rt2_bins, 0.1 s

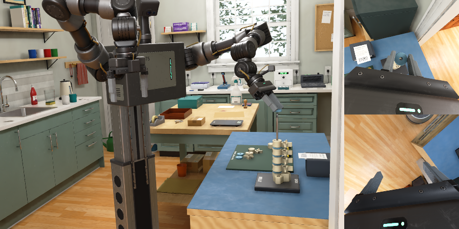R 481 -413 430, 0 0 -100, 0 100 0, 110. L 647 169 320, 71 1 -71, 2 -100 1, 33. Base. Camera 1450 -1096 577, -74 65 -18, 67 74 -5

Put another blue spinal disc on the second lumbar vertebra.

0 128 128 128 128 128 128 0 128 128 126 128 128 128 202 128 128 128
